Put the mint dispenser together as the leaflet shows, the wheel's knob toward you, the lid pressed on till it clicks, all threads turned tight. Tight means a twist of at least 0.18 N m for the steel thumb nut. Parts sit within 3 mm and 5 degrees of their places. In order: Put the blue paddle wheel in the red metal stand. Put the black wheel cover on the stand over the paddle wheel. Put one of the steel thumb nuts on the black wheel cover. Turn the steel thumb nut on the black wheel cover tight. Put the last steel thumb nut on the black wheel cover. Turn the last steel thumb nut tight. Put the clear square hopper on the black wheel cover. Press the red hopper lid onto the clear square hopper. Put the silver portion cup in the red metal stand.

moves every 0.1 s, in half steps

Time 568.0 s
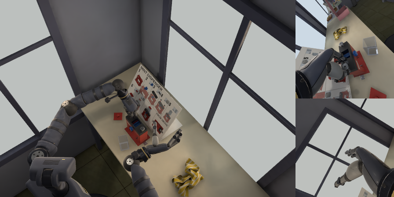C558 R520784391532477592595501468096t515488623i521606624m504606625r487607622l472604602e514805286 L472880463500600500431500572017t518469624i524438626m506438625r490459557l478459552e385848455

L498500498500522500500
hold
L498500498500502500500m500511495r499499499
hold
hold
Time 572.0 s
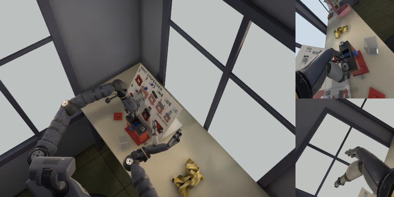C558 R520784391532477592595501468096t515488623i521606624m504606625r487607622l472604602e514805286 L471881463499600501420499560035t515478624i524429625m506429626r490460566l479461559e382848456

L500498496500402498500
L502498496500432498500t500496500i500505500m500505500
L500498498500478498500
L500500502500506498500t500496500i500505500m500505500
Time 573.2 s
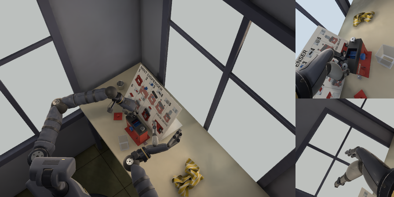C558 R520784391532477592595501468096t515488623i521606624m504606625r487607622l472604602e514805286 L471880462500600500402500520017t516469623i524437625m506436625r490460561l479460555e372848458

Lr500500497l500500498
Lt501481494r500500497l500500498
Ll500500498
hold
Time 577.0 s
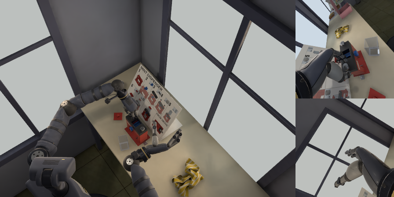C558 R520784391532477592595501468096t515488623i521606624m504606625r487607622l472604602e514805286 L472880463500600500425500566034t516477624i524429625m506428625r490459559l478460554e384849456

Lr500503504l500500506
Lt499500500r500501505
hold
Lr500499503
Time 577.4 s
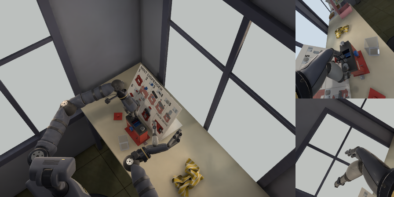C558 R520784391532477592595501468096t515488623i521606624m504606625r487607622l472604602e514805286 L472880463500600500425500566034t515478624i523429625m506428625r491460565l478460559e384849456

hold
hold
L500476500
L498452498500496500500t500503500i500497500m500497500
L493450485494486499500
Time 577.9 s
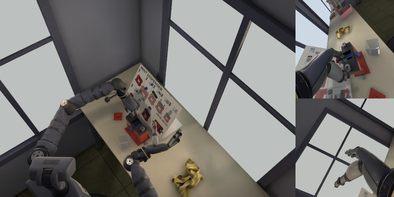C558 R520784391532477592595501468096t515488623i521606624m504606625r487607622l472604602e514805286 L472875463500600500424500565035t515478624i523428625m506428625r491460566l478460559e384847456

L486464471488474499500t500505500i500495500m500495500
L481482467486468499500e447502512
L479496466484466499500t500505500i500496500m500496500e443506511
L481504463482466499500t500505500i500496500m500496500e445510509
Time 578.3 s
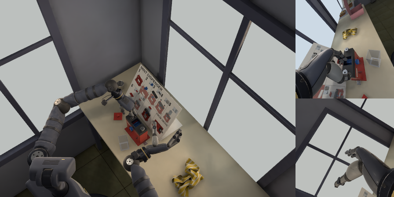C558 R520784391532477592595501468096t515488623i521606624m504606625r487607622l472604602e514805286 L468870455502600491412506547045t515483624i524423625m506423625r491460566l478460559e374847458

L483508463482466499500i500496500m500496500
L481508465482466501500t500505500i500495500m500495500
L481510465482466503500m500497500
L481514465482466505500t500506500i500495500m500495500
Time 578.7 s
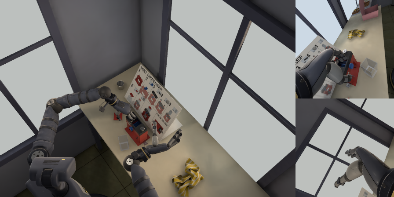C558 R520784391532477592595501468096t515488623i521606624m504606625r487607622l472604602e514805286 L464872447505598478403510521057t515489624i524417625m506417625r491460566l478460559e363849459

L481514465482468505500t500503500m500497500
L483516465482468505500t500506500i500494500m500494500
L483520467483468507500t500503500i500497500m500498500
L486524473483468507500t500506500i500495500m500494500
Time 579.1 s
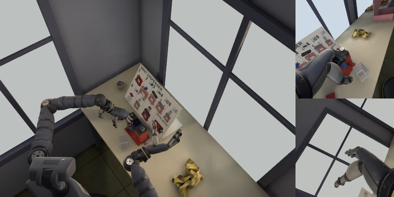C558 R520784391532477592595501468096t515488623i521606624m504606625r487607622l472604602e514805286 L461876439507594467400506496068t515494624i524412625m506412625r491460566l478460559e355850459

L488528479483472507500t500503500i500498500m500498500
L493532487487478507500t500505500i500496500m500495500
L498530496492486505500
L500518500496494502500m500498500e498496500
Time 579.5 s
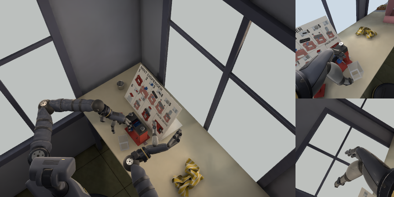C558 R520784391532477592595501468096t515488623i521606624m504606625r487607622l472604602e514805286 L459882436509591460402500479077t515499624i524408625m506407625r491460566l478460559e352852458

L500506500498498500500e500492500
Le500498500
hold
hold
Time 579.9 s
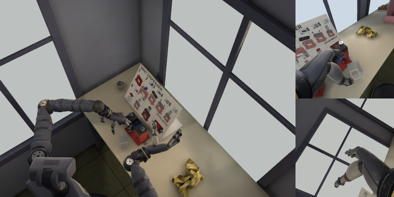C558 R520784391532477592595501468096t515488623i521606624m504606625r487607622l472604602e514806286 L459883436509591459403500478078t515500624i524407625m506407625r491460566l478460559e351851458

L501518492
L503542484
L504558476
L504564474
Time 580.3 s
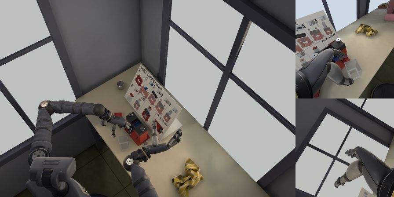C558 R520784391532477592595501468096t515488623i521606624m504606625r487607622l472604602e514805286 L460891433509591459402500478078t515500624i524407625m506407625r491460566l478460559e352854458

L502552478
L503538484500502500500
L503530488
L501524490
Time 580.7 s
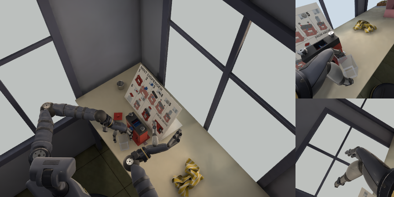C558 R520784391532477592595501468096t515488623i521606624m504606625r487607622l472604602e514805286 L460900429509591459402500479078t515500624i524407625m506407625r491460566l478460559e353858458

L499514492
hold
hold
Lt500493500i500506500m500504500
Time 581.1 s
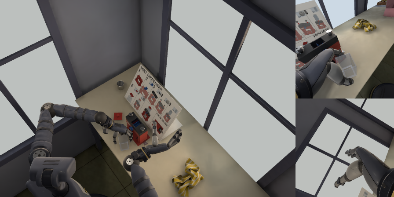C558 R520784391532477592595501468096t515488623i521606624m504606625r487607622l472604602e514805286 L460902428509591459402500479078t515500624i524407625m506407625r491460566l478460559e353859458

Lt500486500i500513500m500512500
Lt500486500i500513500m500512500
Lt500487500i500513500m500512500
Lt500489500i500499500m500512500
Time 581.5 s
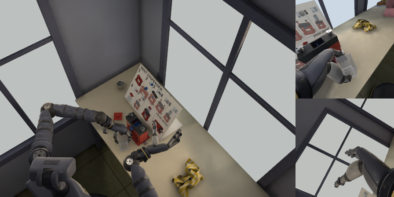C558 R520784391532477592595501468096t515488623i521606624m504606625r487607622l472604602e514805286 L460902428509591459402500479053t515487624i524420625m506420625r491460566l478460559e353859458

Lt500496500i500502500m500502500
Lt501482498i499509499m500507498r499500498l501500499
Lt502469493i498517498m500513496r500500497l501500497
L500496500t503464491i498518497m500516495r500500497
L500476500t503463490i498520496m499518495r500500497
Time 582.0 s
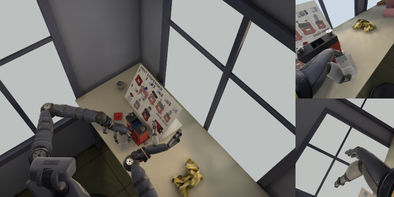C558 R520784391532477592595501468096t515488623i521606624m504606625r487607622l472604602e514805286 L460902428509591459402500479050t515485624i523420625m507420625r490460563l479460557e353859458

L502450500r500500497l500500498
L502422502500496502500l500500498e506464503
L502402502500492504500r500500497l500499498e506448505
L504392504502488504500
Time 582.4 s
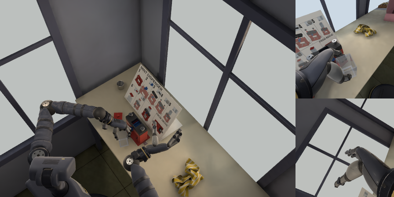C558 R520784391532477592595501468096t515488623i521606624m504606625r487607622l472604602e514805286 L461886428509591459403499475050t515485624i523421625m506421625r490460560l479460554e354851458

L506392503502486506500r500499497l500499498
L511390509503482508500
L517394517503480510500
L533406529503478510500r499499499l500499498
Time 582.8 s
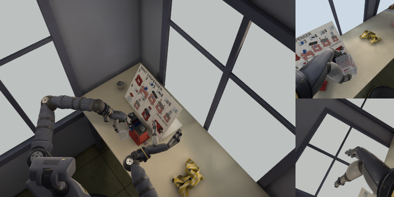C558 R520784391532477592595501468096t515488623i521606624m504606625r487607622l472604602e514805286 L463863431509592462407494463050t515485624i523421625m506421625r491459557l478459552e360840459

L548424546505476510500e557442491
L561454561505476508500
L570484570505478508500r500498499
L564514567503480508500
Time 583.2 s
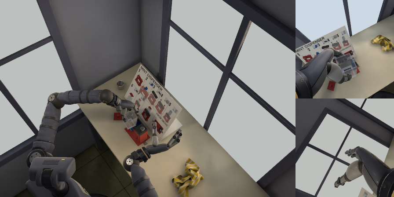C558 R520784391532477592595501468096t515488623i521606624m504606625r487607622l472604602e514805286 L476852443509594466416489447050t515485624i523421625m506421625r490458556l478458551e374831456

L550532552502484504500
L529542530502490502500
L509540509502494502500
L498524502502496500500
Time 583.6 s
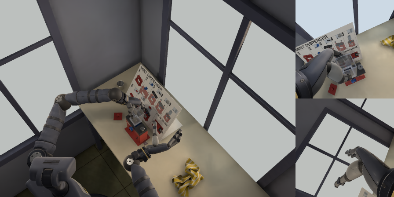C558 R520784391532477592595501468096t515488623i521606624m504606625r487607622l472604602e514805286 L483860451509594468421487440050t515485624i523421625m506421625r490457556l478458551e381833455

L498508500
hold
hold
hold
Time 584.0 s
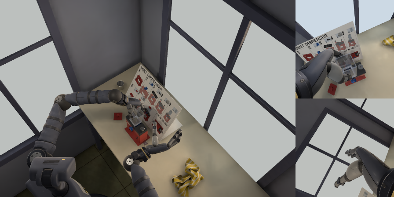C558 R520784391532477592595501468096t515488623i521606624m504606625r487607622l472604602e514805286 L483861451510594469421488439050t515485624i523421625m506421625r490457556l478458551e380834456

L500504500
L500510500500502500500e496498500
L500512500498502500500
L500510500
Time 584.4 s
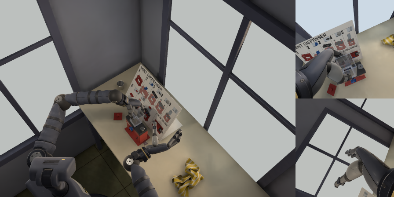C558 R520784391532477592595501468096t515488623i521606624m504606625r487607622l472604602e514805286 L483863451509594468421487440050t515485624i523421625m506421625r490457556l478458551e380834456

L500510500
L502506500
L504502496
L507500491
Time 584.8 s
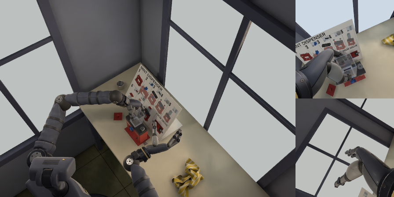C558 R520784391532477592595501468096t515488623i521606624m504606625r487607622l472604602e514805286 L483864450509594468421487440050t515485624i523421625m506421625r490457556l478458551e380834456

L509502491500502498500
L508502497500502496500
L506502501498502494500
L500504504497502490500
